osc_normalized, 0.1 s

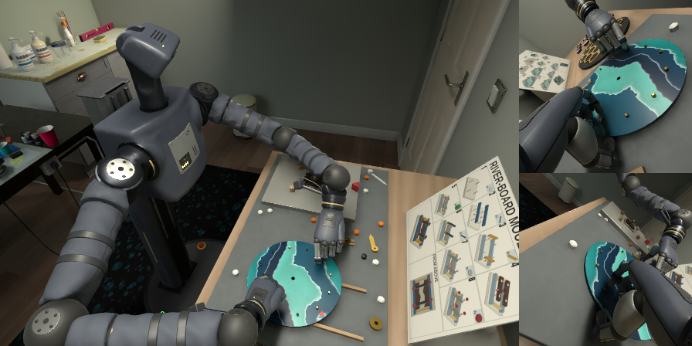R 470 -298 20, 6 17 -98, -2 98 17, 28, tips 16 18 107, 16 77 108, 6 44 74, -10 40 66, -21 39 60. L 583 -118 28, 7 -17 -98, 1 99 -17, 28, tips 16 -17 106, 16 -76 107, 6 -44 74, -10 -40 66, -21 -39 59. Base. Camera 609 -623 742, -28 72 -64, 95 32 -5

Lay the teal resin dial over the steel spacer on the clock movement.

[0.002, 0.006, -0.008, 0.000, 0.000, 0.000, 0.43, 0.000, 0.000, 0.000, 0.000, 0.000, 0.000, 0.000, 0.000, 0.000, 0.000, 0.000, 0.000, 0.000, 0.000, 0.000, -0.004, -0.009, -0.009, 0.000, 0.000, 0.000, 0.42, 0.000, 0.000, 0.000, 0.000, 0.000, 0.000, 0.000, 0.000, 0.000, 0.000, 0.000, 0.000, 0.000, 0.000, 0.000, 0.000, 0.000, 0.000]
